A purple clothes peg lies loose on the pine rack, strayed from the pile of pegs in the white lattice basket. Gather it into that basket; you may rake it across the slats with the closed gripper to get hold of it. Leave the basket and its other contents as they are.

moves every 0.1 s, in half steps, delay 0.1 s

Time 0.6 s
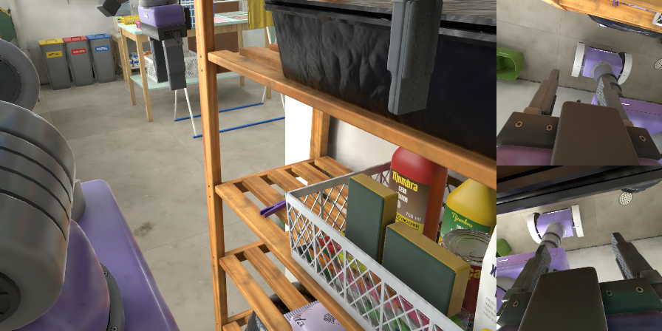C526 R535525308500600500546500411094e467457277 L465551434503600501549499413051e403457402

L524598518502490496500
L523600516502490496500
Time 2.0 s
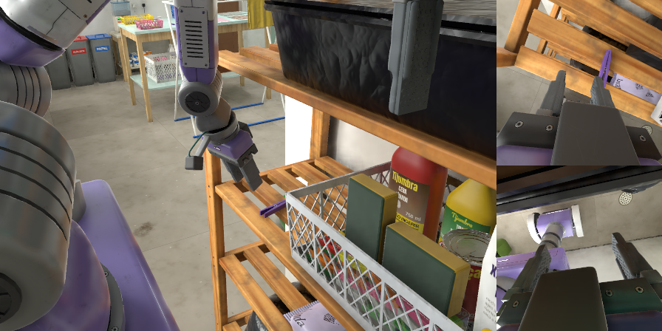C526 R535525308500600500546500411094e467457277 L499603440533590530567500425040e476480395

L548504499518498480500
L538504499515500483500
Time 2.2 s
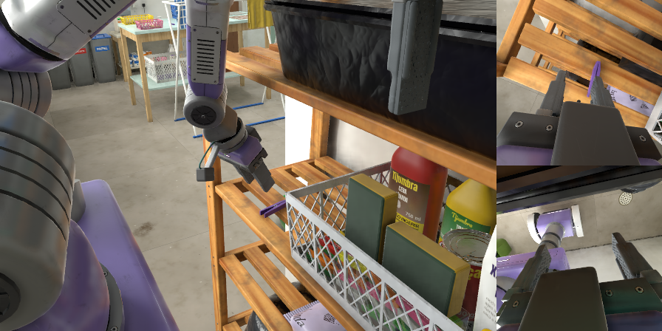C526 R535525308500600500546500411094e467457277 L504603440539585536567501426040e483486386

L529506497513500487500
L518504498509500492500
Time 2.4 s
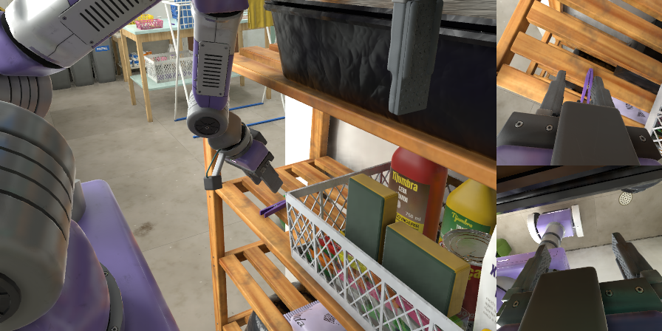C526 R535525308500600500546500411094e467457277 L508604440544580540567500426040e486490381

hold
hold
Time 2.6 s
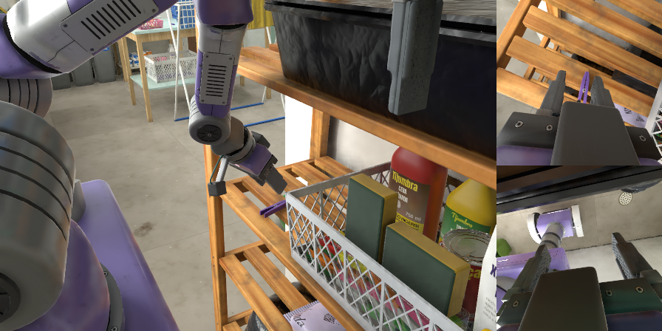C526 R535525308500600500546500411094e467457277 L510604439546578543568501426040e488494377

L500502500
L506512498501502497500
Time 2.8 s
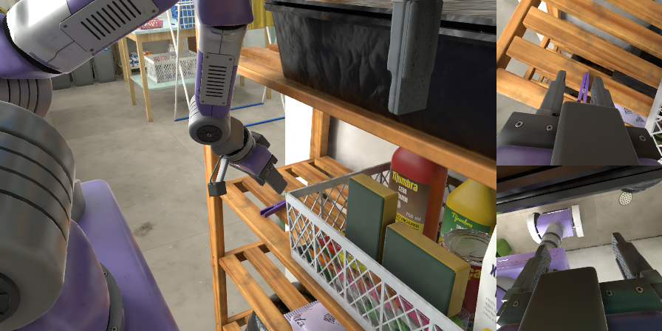C526 R535525308500600500546500411094e467457277 L510604439546578543568501426040e488494377

L509522496502502496500
L511526495504504495500
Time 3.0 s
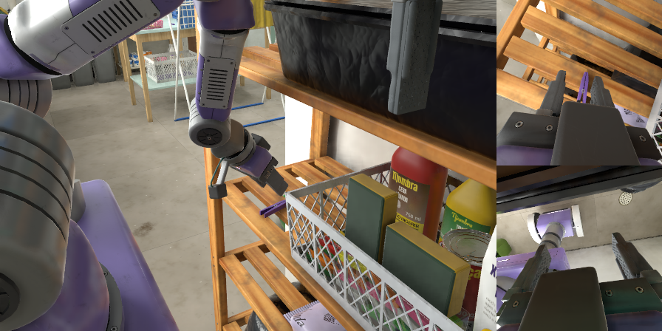C526 R535525308500600500546500411094e467457277 L510606439547577543567500426040e489495377

L511524495505504494500
L508520497504502495500
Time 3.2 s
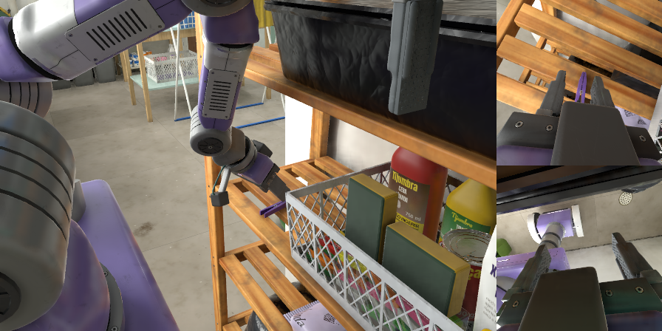C526 R535525308500600500546500411094e467457277 L512609439549576543566500425040e491499376

L507518496502502496500
L507516496
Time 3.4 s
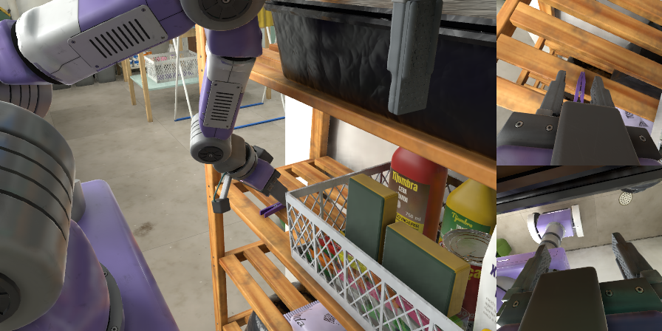C526 R535525308500600500546500411094e467457277 L512610438551574544565500424040e493503375

L505514497502502499500
L503510498
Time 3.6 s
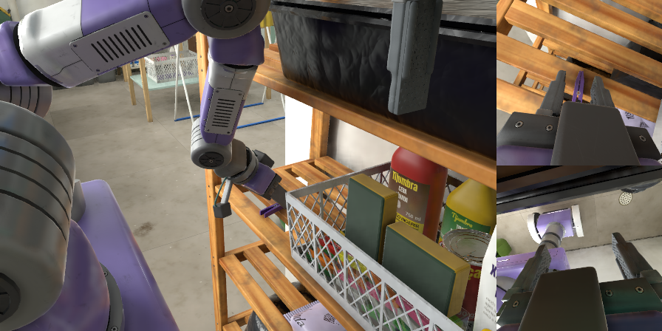C526 R535525308500600500546500411094e467457277 L513612438552574544565500424040e494505374

L502508499
hold
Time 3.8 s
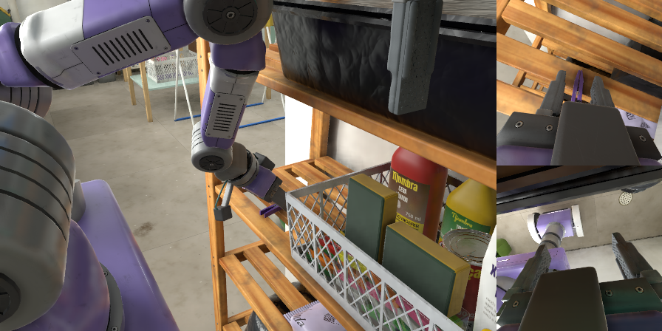C526 R535525308500600500546500411094e467457277 L513613438552573544564500424040e494506374

hold
L500500500500500500468
hold
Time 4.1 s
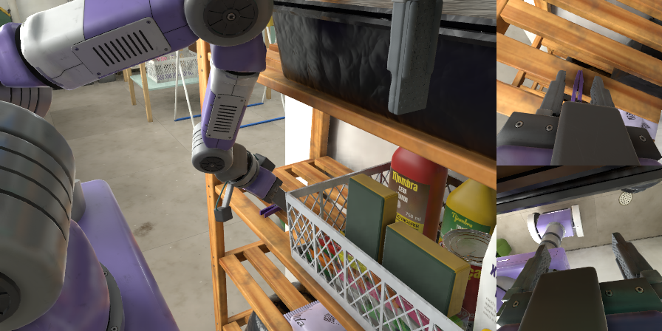C526 R535525308500600500546500411094e467457277 L513614438552573544565500424040e494507374

hold
hold
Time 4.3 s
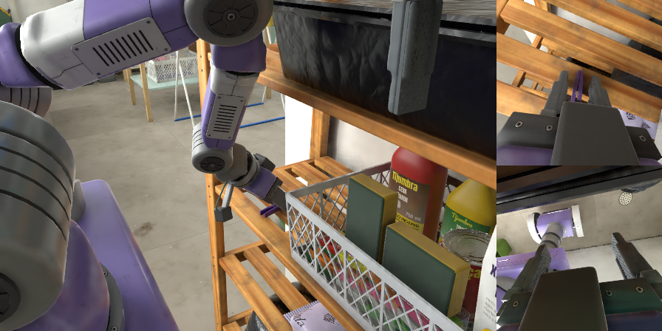C526 R535525308500600500546500411094e467457277 L513614438552573544565500424026e494507374

hold
hold
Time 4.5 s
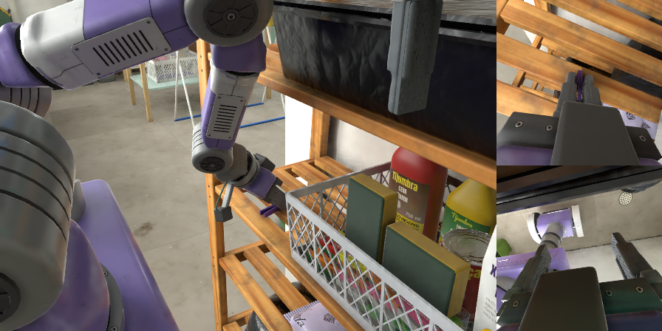C526 R535525308500600500546500411094e467457277 L513614438552573544565500424013e494507374

L502498499502500499500
L511490498503504498495
L520482494507508496500e499502477
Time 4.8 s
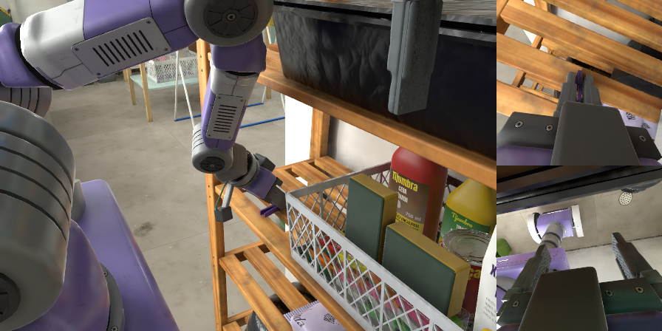C526 R535525308500600500546500411094e467457277 L514613438552573544565500424013e494507374

L530476491510512493500
L534472489512514492500
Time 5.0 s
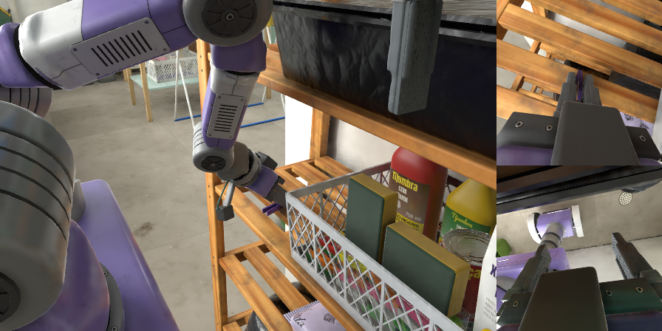C526 R535525308500600500546500411094e467457277 L516612437554571544562501422013e494507372

L529474490510512493500
L523478491508510494500
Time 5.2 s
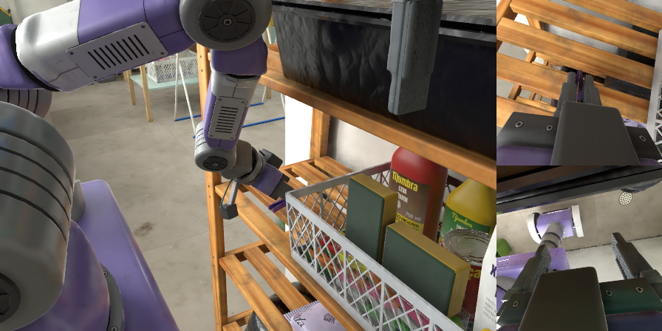C526 R535525308500600500546500411094e467457277 L519609436558568544558503419013e494507369

L514488495
hold
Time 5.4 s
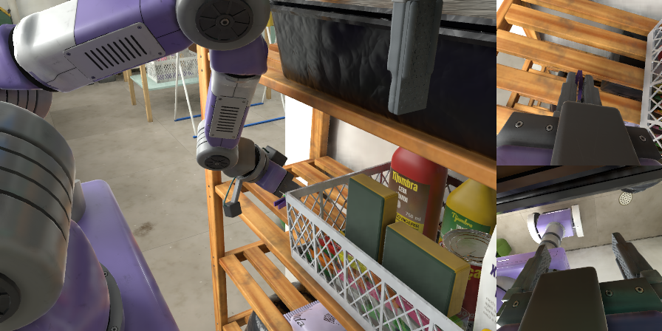C526 R535525308500600500546500411094e467457277 L522606435561565544555504417013e493507367

hold
L500500500
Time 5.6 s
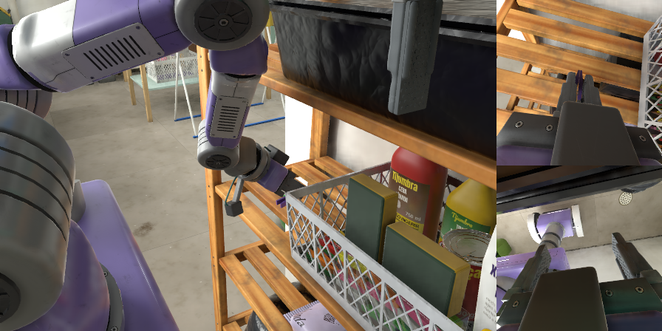C526 R535525308500600500546500411094e467457277 L522606435562565544555504416013e493507366

L502498499500502500500
L513486494506508498500
L525472490509512496500
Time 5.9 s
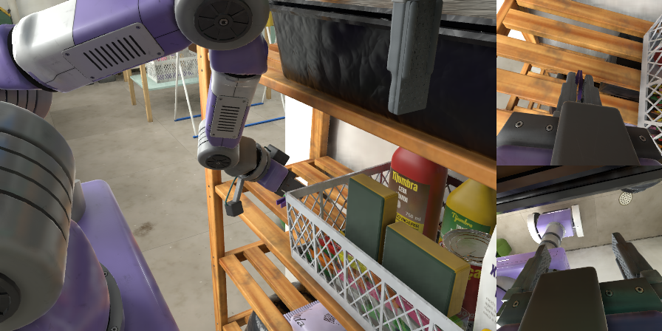C526 R535525308500600500546500411094e467457277 L523606435562565544554504416013e493506366

L535460484513518491500
L542450476517524489500e492498467
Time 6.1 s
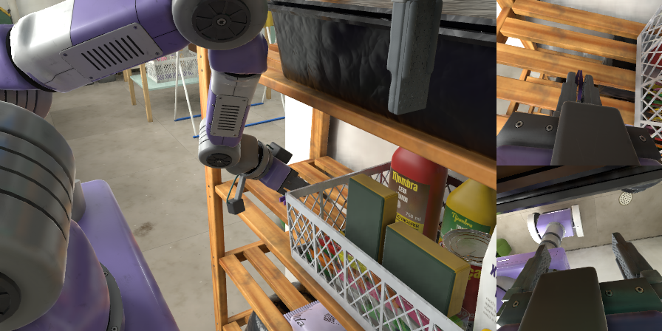C526 R535525308500600500546500411094e467457277 L525603434565563543551507414013e493506365

L541444472519528489500e490498461
L541440468519530489500
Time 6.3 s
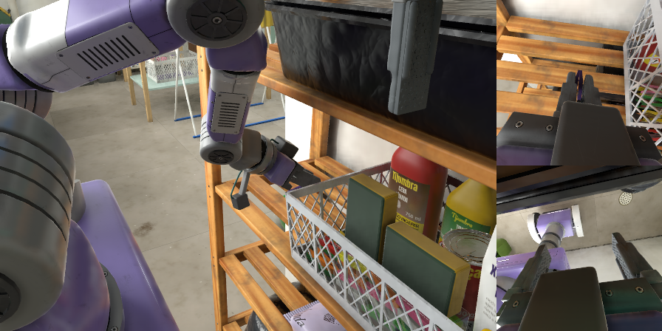C526 R535525308500600500546500411094e467457277 L529598432571557541544510411013e492505361

L536440464521532488500
L534440460520532487500
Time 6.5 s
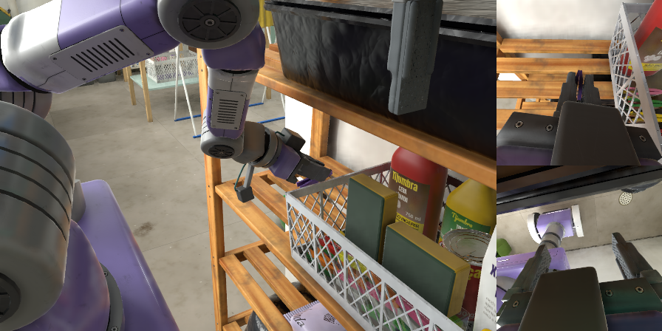C526 R535525308500600500546500411094e467457277 L534591428577552537534515407013e491504358

L529442457520532487500
L525446454520532487500e491498472
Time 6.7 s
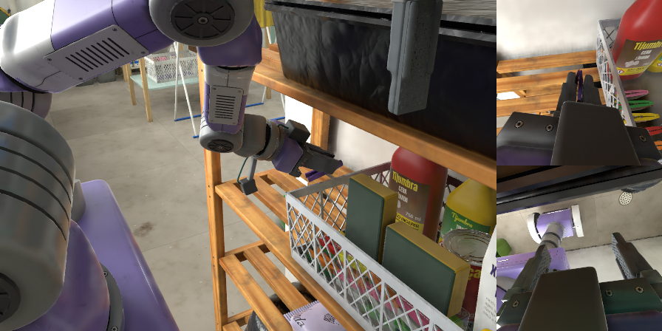C526 R535525308500600500546500411094e467457277 L537585424583546531524521405013e489503355

L521452452520530487500e493506471
L521460449518530488500e494510473
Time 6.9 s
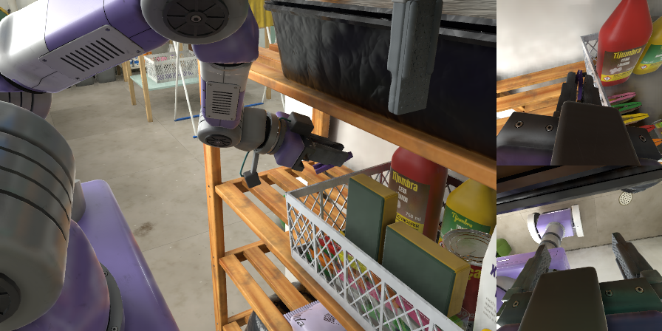C526 R535525308500600500546500411094e467457277 L540579419589540524514527405013e488503352

L525468447521530488500e495516475
L527478448522532490500e499524477
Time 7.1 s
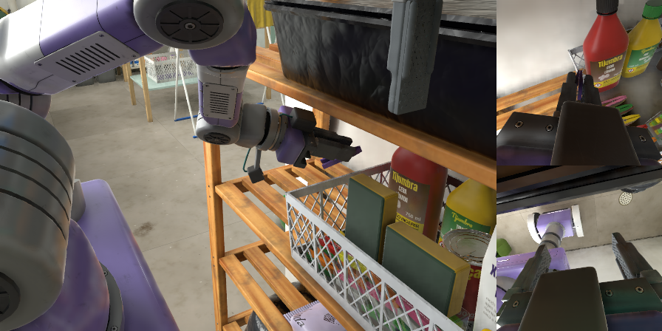C526 R535525308500600500546500411094e467456277 L542575414593534517505533406013e487504349

L530492448523530491500e501532477
L535506448524530496500e504538481
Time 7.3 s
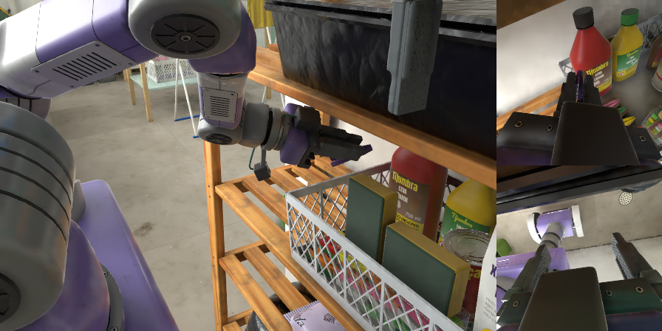C526 R535525308500600500546500411094e467457277 L545572408595530508495541409013e487506346

L537524451526528502500e503542476
L534540458526524509500e501544477
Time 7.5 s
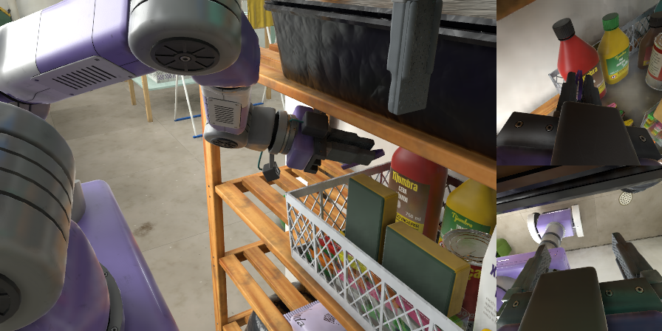C526 R535525308500600500546500411094e467457277 L549573402596527500486549414013e487510344

L526554468526520516500e500540478
L517560479524516525500e499534484
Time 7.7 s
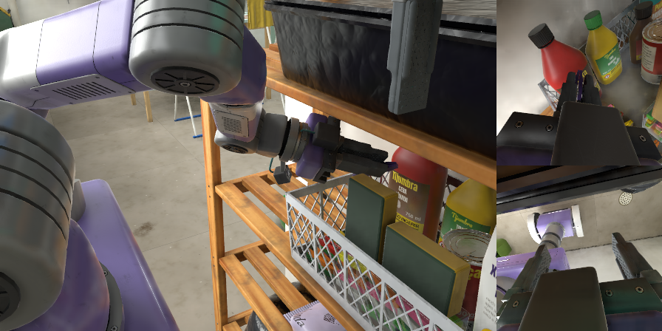C526 R535525308500600500546500411094e467456277 L552577398595530494477557421013e488514341

L509560489522510529500e496526483
L501556494519506528500e495520486
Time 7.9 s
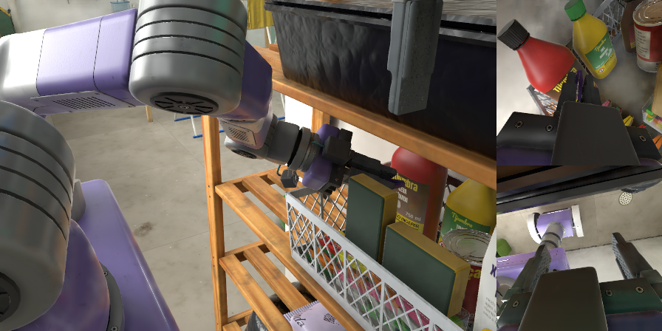C526 R535525308500600500546500411094e467456277 L554583395592539491467561428013e488518340

L496550498515504526500e495516486
L494544502512502525500
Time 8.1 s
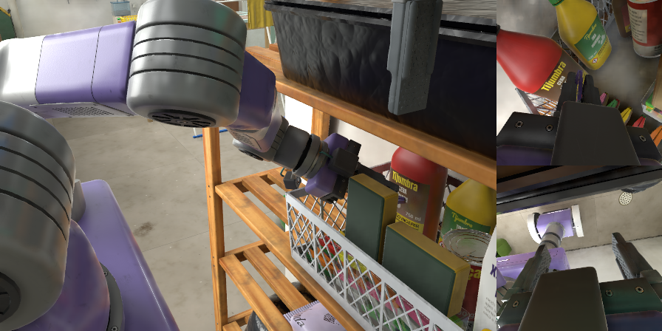C526 R535525308500600500546500411094e467457277 L555589395587549492459562433013e487521338

L491538504511500524500
L491532504511500519500
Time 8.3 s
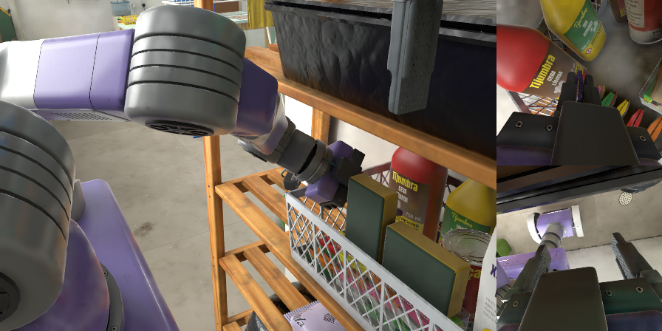C526 R535525308500600500546500411094e467456277 L554594395582557494453561437013e487522337

L491526504510502518500
L492520503506502515500
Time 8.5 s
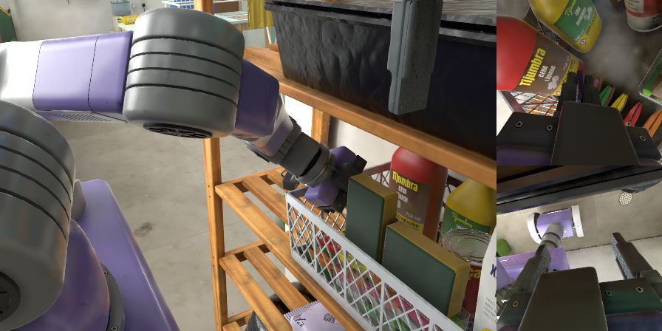C526 R535525308500600500546500411094e467456277 L553597395577563496448560439013e487522336

L492516503505500511500
L494514502504500509500
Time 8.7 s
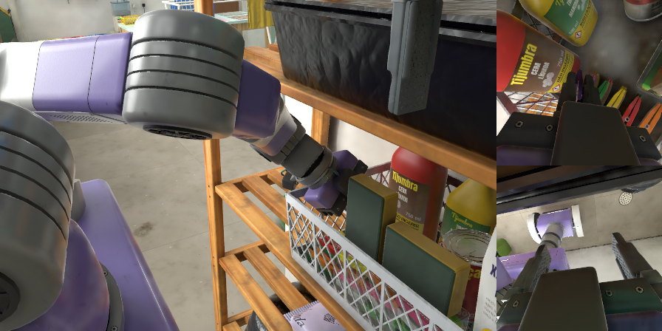C526 R535525308500600500546500411094e467456277 L552600395573568497444558441013e487522336

hold
hold
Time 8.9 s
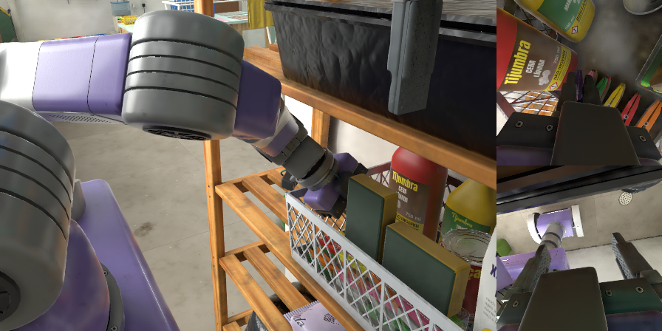C526 R535525308500600500546500411094e467456277 L552601396571570498442557442013e486522336

hold
L500500500500500500519
hold
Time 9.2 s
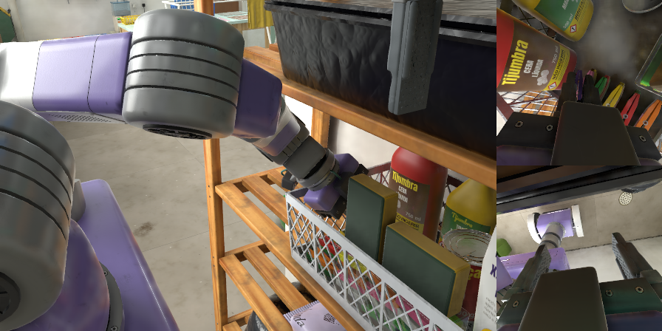C526 R535525308500600500546500411094e467456277 L551602396571571498442557442013e486522336

hold
hold
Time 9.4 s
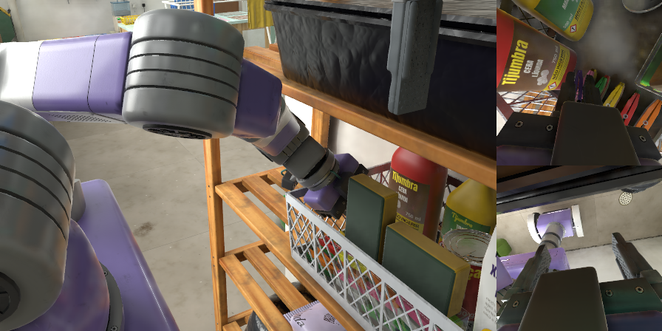C526 R535525308500600500546500411094e467456277 L551602396571571498441557442022e486522336

hold
hold
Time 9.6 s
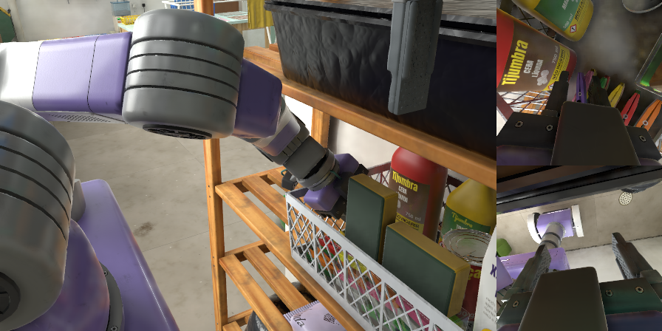C526 R535525308500600500546500411094e467456277 L551602396571571498441557442032e486522336

L501496502498496497500
L502488503493492493500
L502478506487490487500e503492508
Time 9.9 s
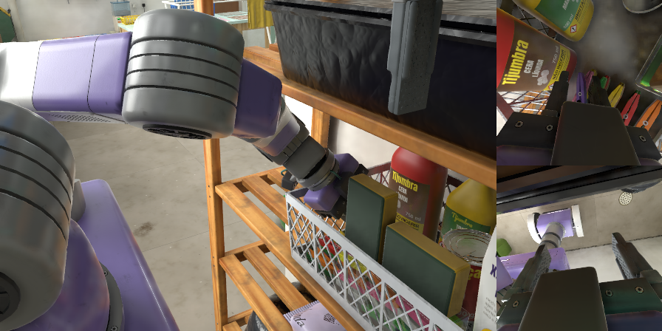C526 R535525308500600500546500411094e467456277 L552601396571570499443557441032e486522336

L503472508482488484500e504490509
L502468506478486481500
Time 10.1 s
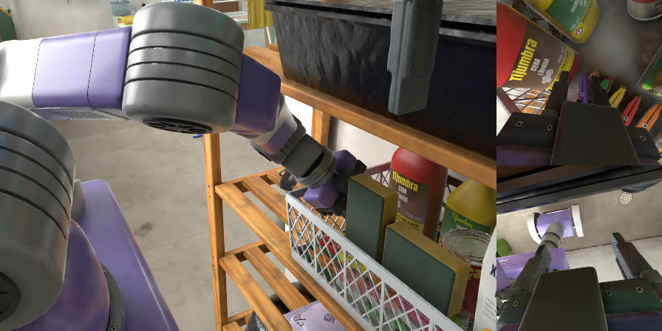C526 R535525308500600500546500411094e467456277 L552599396574567498447557437032e487521337

L497464502473486482500
L492462498469488482500
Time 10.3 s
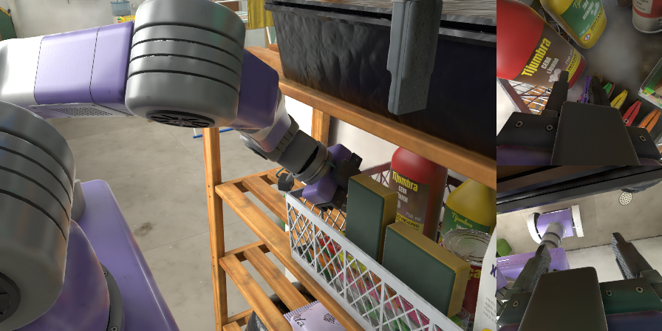C526 R535525308500600500546500411094e467457277 L552596397579562497455555430032e487519338

L486460493467490484500
L477462487466494489500e501462523
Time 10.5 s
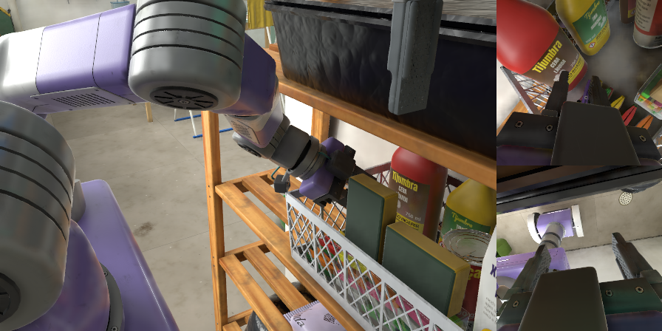C526 R535525308500600500546500411094e467457277 L551592397583556494462549422032e488515341

L468464481462498494500e501462526
L459466475461502500500
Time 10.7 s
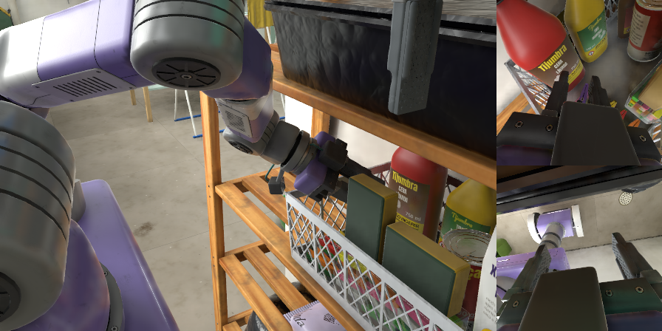C526 R535525308500600500546500411094e467456277 L549588396585551490466540415032e488511344

L448470470463508506500
L440474468466514511500
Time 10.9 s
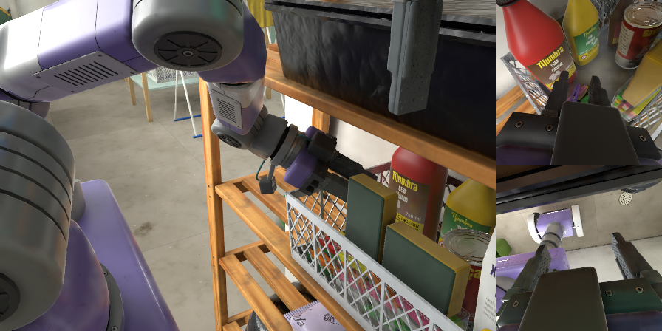C526 R535525308500600500546500411094e467456277 L545584393586549483466528410032e488507347

L431478469471518517500e495464528
L425482471477520523500e492470517
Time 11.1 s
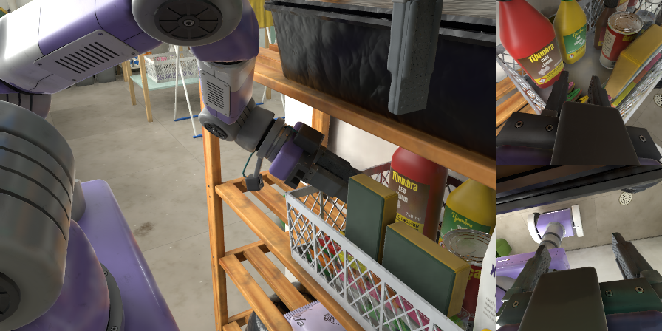C526 R535525308500600500546500411094e467456277 L538581390583549473461515409032e487501351

L423486475482520527500e490472514
L422488481487520531500e490474510
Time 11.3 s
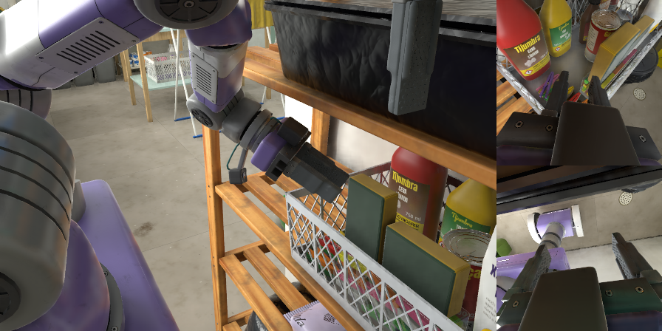C526 R535525308500600500546500411094e467457277 L530579387577552463455504411032e486498352

L420490489491522533500e492478506
L423490497496522534500e492484503
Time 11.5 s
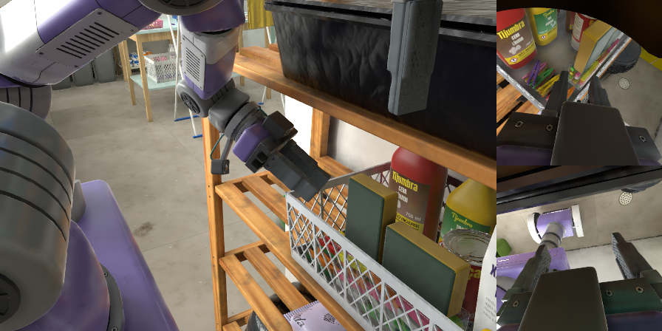C526 R535525308500600500546500411094e467457277 L522577384568558455449494414032e485495353

L423492504502520535500e491488497
L428494508506516534500e490492492
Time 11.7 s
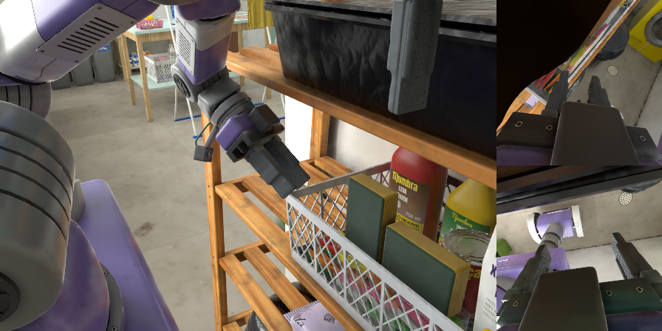C526 R535525308500600500546500411094e467457277 L514576384558564449444486419032e484493354

L439494513507514532500e493496490
L451494514508512526540e496500491
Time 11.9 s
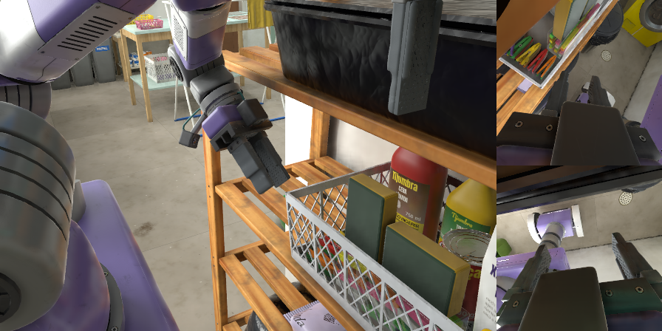C526 R535525308500600500546500411094e467457277 L506575385546571447441480422032e483492353

L463496513507510522540
L475498510506506513540
